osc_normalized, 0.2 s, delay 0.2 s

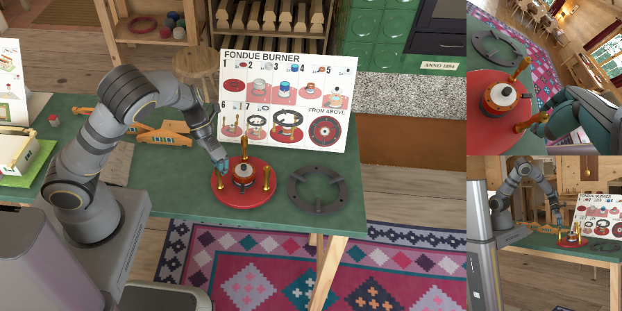R 286 -261 108, 1 0 -100, -72 -69 -1, 12, tips 13 22 104, 13 56 105, 5 37 54. Base. Camera -402 -422 936, 66 12 -74, 14 -99 -3

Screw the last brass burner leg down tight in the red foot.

[-0.002, 0.000, 0.000, 0.003, -0.001, -0.005, 0.80, -0.003, -0.019, 0.002, 0.000, 0.006, 0.001, 0.000, 0.000, 0.000, 0.000, 0.000, 0.000]
